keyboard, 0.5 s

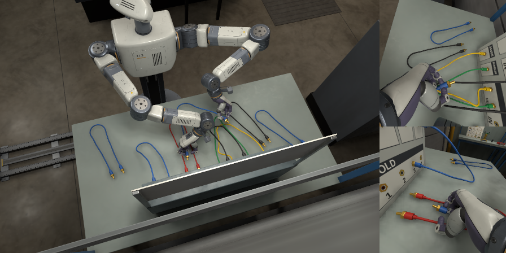R 25 1352 414, 7 89 -45, -99 0 -17, 14, tips 17 27 106, 17 68 108, 6 43 74, -10 40 66, -22 39 60. L 203 1234 561, -4 63 -78, -74 -54 -41, 3, tips 19 -33 107, 18 -56 109, 7 -45 63, -10 -42 56, -22 -41 51. Base. Camera 1350, 2 92 39, 100 -2 0

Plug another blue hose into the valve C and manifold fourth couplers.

R> d1 f1 x13 thumb 0 5 -1 index 1 -6 -1 middle 0 0 -5 ring 0 0 -5 little 1 1 -5 L> x3
